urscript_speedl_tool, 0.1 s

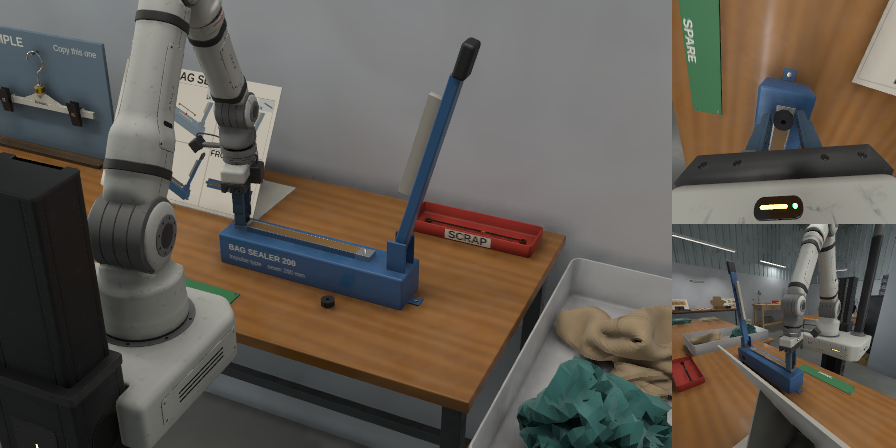R -198 904 1644, 0 100 -1, 18 1 98, 33. Base. Camera 1803, -1 49 87, 100 1 0

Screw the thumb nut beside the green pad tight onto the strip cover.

speedl(in_tool([-0.002, 0.003, 0.003, 0.02, -0.03, -2.12]), a=5)
rq_move(179)
set_base([0.000, 0.000, 0.00])
